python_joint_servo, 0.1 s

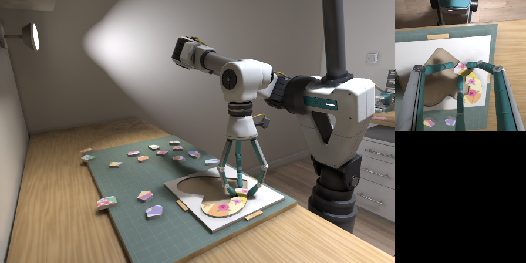R joints 132 25 -99 131 110 -74 40, 450 34 836, -1 4 -100, 47 88 3, 37, tips 0 -25 199, 21 13 199, -22 12 199. Torso joints 158. Base. Camera 794 505 1169, -40 -87 -28, -90 43 -3
arm.servo_j([2.302, 0.440, -1.727, 2.291, 1.921, -1.297, 0.693])
arm.gripper.move(0.037)
arm.move_thumb(0.000, -0.025, 0.199)
arm.move_index(0.021, 0.013, 0.199)
arm.move_middle(-0.022, 0.012, 0.199)
torso.move(0.158)
base.move(0.000, 0.000, 0.000)

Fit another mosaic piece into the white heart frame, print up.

arm.servo_j([2.306, 0.443, -1.718, 2.285, 1.937, -1.303, 0.689])
arm.gripper.move(0.036)
arm.move_thumb(0.000, -0.024, 0.199)
arm.move_middle(-0.022, 0.013, 0.199)
